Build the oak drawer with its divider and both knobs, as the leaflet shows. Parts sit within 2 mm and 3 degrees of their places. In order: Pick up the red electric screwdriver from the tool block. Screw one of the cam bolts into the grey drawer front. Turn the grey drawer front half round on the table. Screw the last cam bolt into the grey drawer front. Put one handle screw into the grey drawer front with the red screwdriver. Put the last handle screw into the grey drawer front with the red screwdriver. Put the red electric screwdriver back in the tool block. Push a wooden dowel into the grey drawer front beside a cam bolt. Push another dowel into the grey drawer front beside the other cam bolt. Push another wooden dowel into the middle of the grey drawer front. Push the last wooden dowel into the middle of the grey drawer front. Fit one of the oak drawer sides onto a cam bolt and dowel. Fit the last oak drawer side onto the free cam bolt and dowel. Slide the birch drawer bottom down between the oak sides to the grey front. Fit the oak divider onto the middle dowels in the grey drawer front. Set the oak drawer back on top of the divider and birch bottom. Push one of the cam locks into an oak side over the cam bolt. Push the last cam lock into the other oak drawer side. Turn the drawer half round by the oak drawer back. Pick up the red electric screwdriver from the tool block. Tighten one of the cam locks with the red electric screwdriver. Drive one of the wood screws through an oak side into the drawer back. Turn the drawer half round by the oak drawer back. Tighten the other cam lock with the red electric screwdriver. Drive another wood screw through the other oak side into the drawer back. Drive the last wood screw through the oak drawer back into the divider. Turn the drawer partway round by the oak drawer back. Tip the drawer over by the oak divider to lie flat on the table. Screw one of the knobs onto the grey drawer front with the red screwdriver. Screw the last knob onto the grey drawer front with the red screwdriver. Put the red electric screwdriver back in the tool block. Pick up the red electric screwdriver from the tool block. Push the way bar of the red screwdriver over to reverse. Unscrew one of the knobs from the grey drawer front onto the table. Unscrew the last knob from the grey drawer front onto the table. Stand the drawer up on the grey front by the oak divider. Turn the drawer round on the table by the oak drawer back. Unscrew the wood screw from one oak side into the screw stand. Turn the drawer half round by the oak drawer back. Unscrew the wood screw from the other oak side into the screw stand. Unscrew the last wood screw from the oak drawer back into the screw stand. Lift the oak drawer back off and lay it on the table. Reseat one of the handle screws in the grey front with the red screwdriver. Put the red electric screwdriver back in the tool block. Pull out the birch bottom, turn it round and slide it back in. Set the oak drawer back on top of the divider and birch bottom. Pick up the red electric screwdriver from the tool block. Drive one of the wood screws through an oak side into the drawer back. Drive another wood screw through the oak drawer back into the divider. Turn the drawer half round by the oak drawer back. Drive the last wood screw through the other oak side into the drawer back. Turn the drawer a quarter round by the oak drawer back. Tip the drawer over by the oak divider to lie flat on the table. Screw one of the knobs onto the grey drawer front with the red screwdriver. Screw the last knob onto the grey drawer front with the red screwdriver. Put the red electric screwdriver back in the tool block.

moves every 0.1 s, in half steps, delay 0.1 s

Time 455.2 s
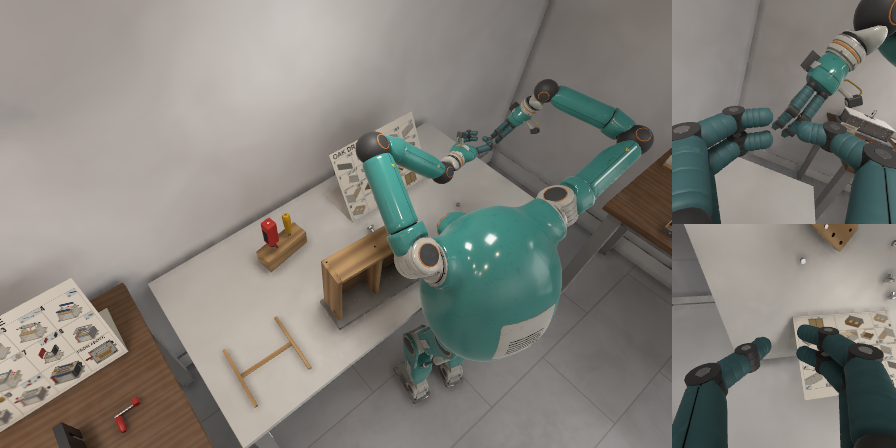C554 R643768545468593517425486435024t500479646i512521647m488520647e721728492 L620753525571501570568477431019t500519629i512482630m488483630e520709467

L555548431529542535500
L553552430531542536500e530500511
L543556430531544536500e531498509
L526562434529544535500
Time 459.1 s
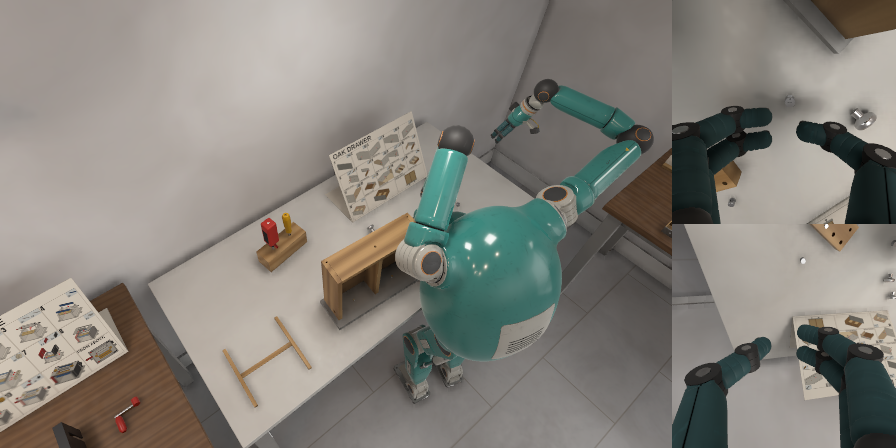C554 R643768545468593517425486435024t500479646i512521647m488520647e720728492 L574833482501600500406501534020t500519629i512482631m488482631e575702464

L498508500500440500500
L498508500500436502500e508508502
L500508502500436502500e501508504
L501508502500436500500e499508506
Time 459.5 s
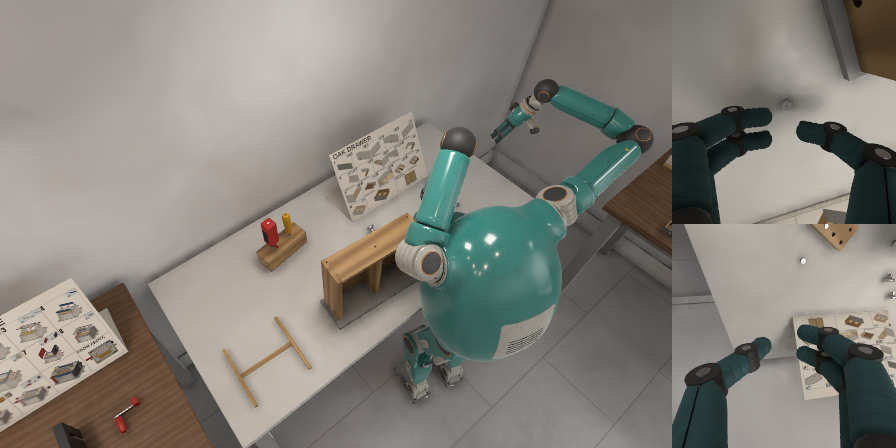C554 R643768545468593517425486435024t500479646i512521647m488520647e721728492 L574834482500600500401500488020t500519629i512482631m488482631e577703464

L500508500500436500500e499504504
L498508500500438500500e501508504
L500506502500438500500e495504505
L500510500498436500500e496508507
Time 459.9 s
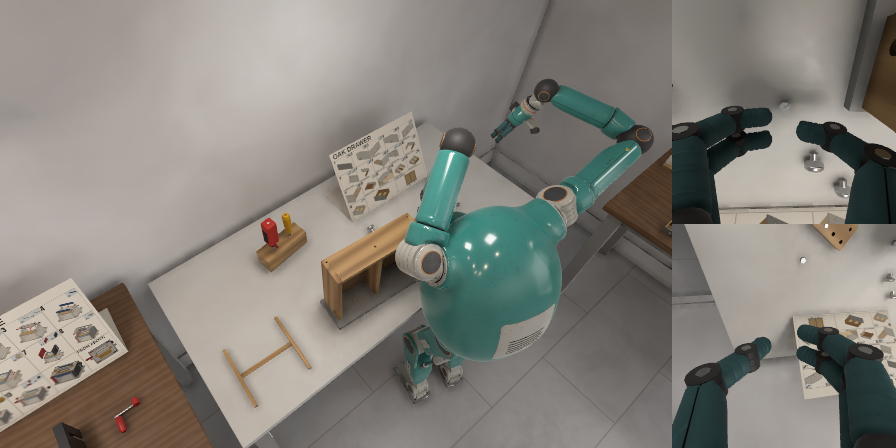C554 R643768545468593517425486435024t500479646i512521647m488520647e721728492 L574836482500600500417501444020t500519629i512482631m488482631e577704465

L500508502500436500500e494508507
L500506502500434502500e495504505
L500508502500436502500
L500508502500438500500e501508504
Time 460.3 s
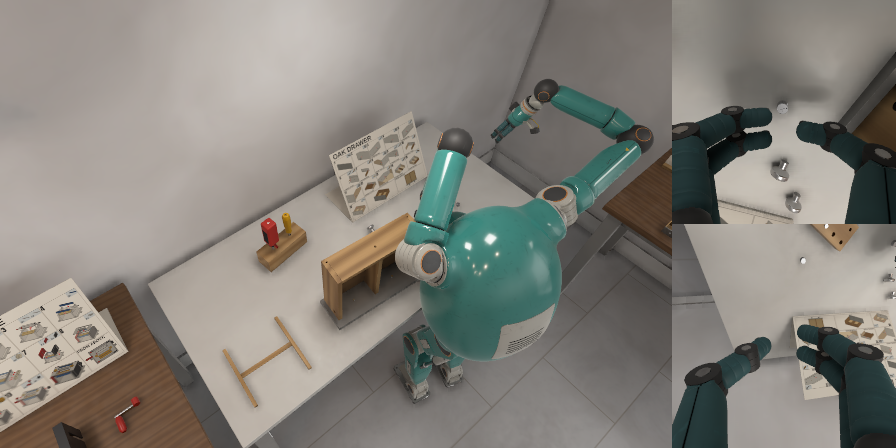C554 R643768545468593517425486435024t500479646i512521647m488520647e721728492 L574838482500600500453500412020t500519629i512482631m488482631e576706466

L500508502502436500500e497508505
L500508500502434500500e492506506
L500508500500436500500e497508505
L498508501500436500500e497506505
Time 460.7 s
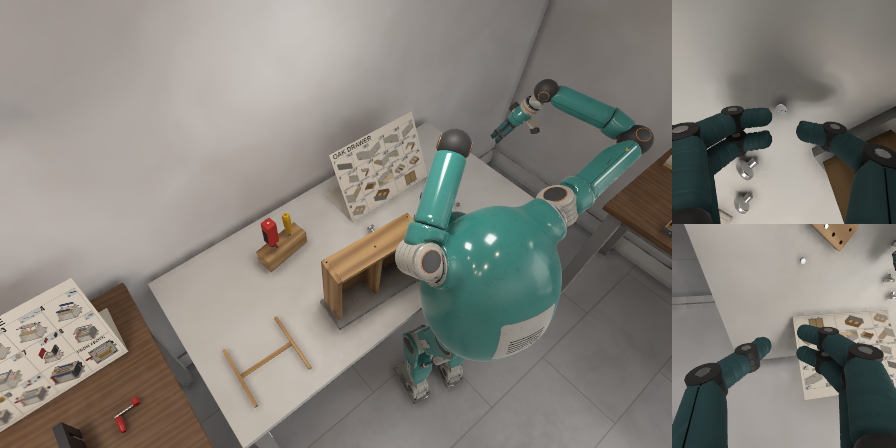C554 R643768545468593517425486435024t500479646i512521647m488520647e721728492 L574839483500600500498500400020t500519629i512482631m488482631e576708468

L498508501500436502500e497506505
L500510500500436502500e499508506
L501506502502436500500e497504503
L500508500500436500500
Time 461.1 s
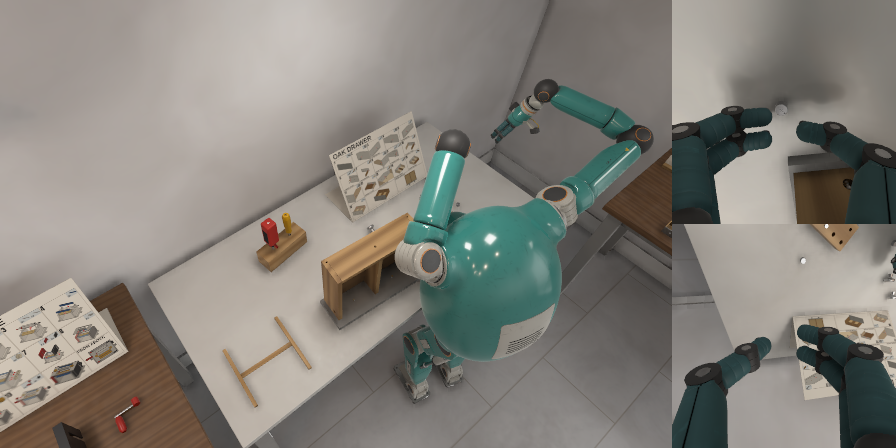C554 R643768545468593517425486435024t500479646i512521647m488520647e721728492 L573841483499600500544501410020t500519629i512482631m488482631e575709469

L500506500500436500500e495506505
L500508500500436500500
L500508502502438500500
L498506501502444500500e497506503
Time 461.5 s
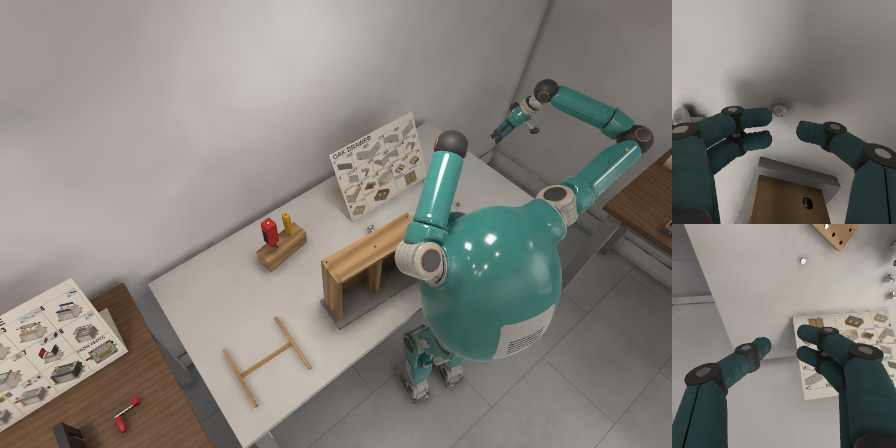C554 R643768545468593517425486435024t500479646i512521647m488520647e721728492 L573843483499600500580501441020t500519629i512482631m488482631e574711470

L500504500500458500500
L500504500500474500500e495502503
L500504500500488500500
L500500500500496500500
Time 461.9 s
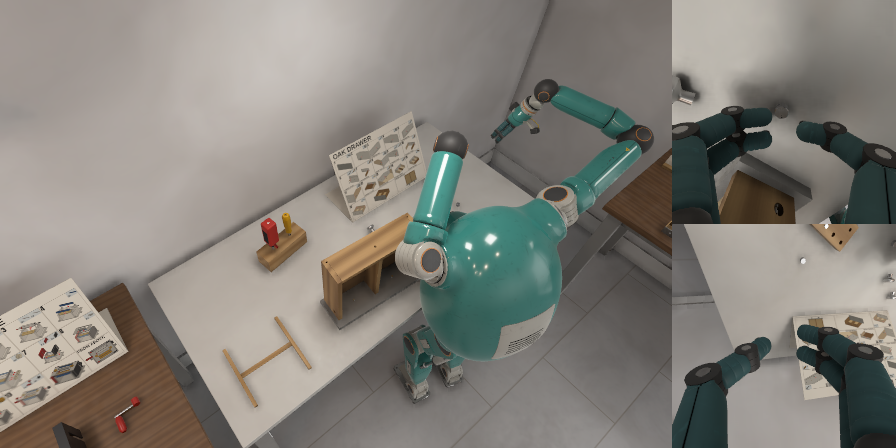C554 R643768545468593517425486435024t500479646i512521647m488520647e721728492 L573844483499600500593501464020t500519629i512482631m488482631e574712470

hold
hold
L500512500
L500524500
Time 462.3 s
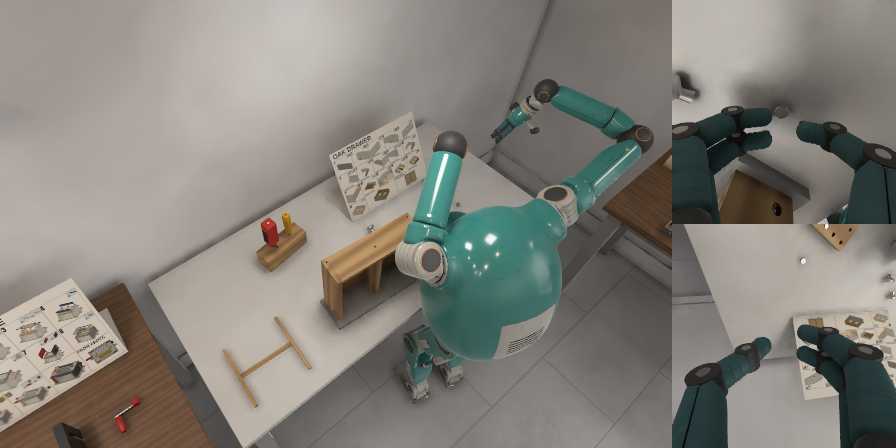C554 R643768545468593517425486435024t500479646i512521647m488520647e721728492 L573844483499600500594501465020t500519629i512482631m488482631e574712470

L500528500
L500524502e489522514
L500516500e489514510
Le493504504
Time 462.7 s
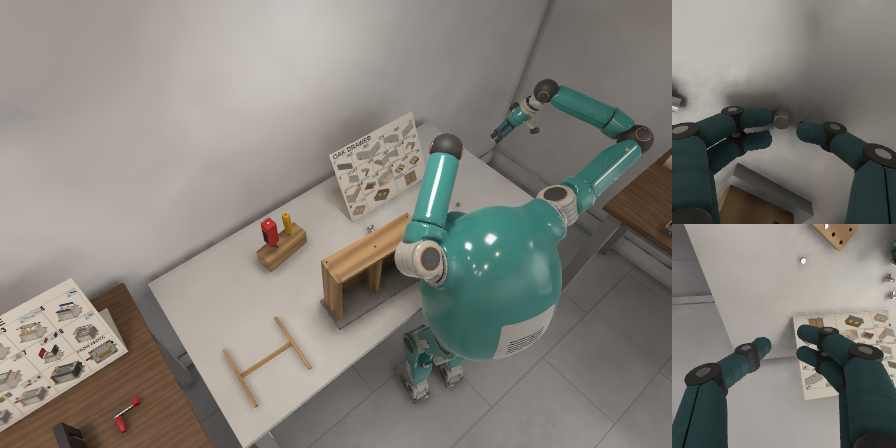C554 R643768545468593517425486435024t500479646i512521647m488520647e720728492 L573849483499600500594501465020t500519629i512482631m488482631e573716473

hold
hold
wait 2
R500502500
R500504500e499508504 L500498502
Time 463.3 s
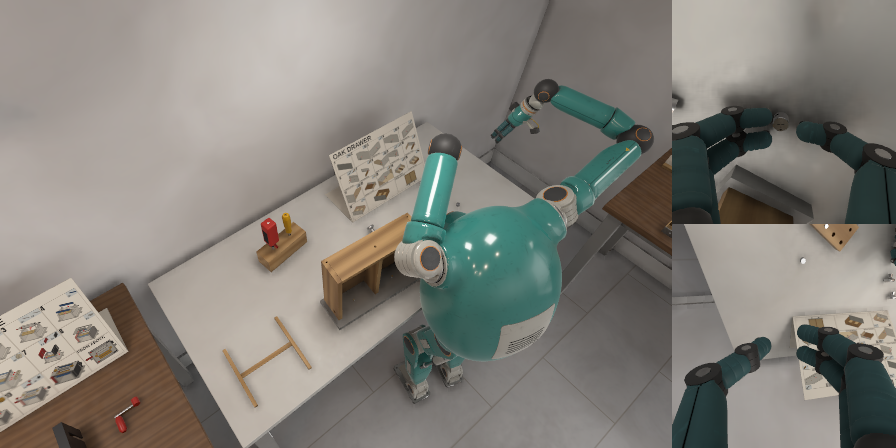C554 R643768545468593517425486435024t500479646i512521647m488520647e721728492 L573850483499600500594501465020t500519629i512482631m488482631e572717474

R500506500e499512506
R500508500e501514504
R500504500500500500500e502508500
R500508500e499510504
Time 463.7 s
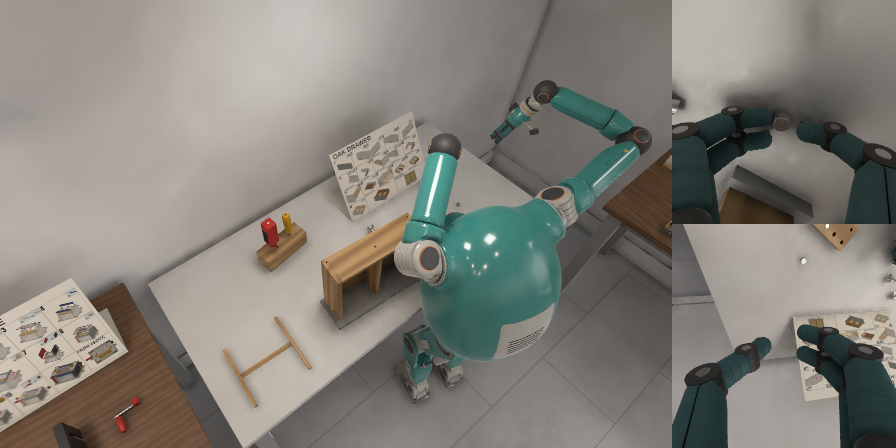C554 R643769546468593517425486435024t500479646i512521647m488520647e721730493 L573849483499600500594501465020t500519629i512482631m488482631e572717474

R500506500e499512504
R500508500e499512504
R502508500e500510502
R502508500e502508499
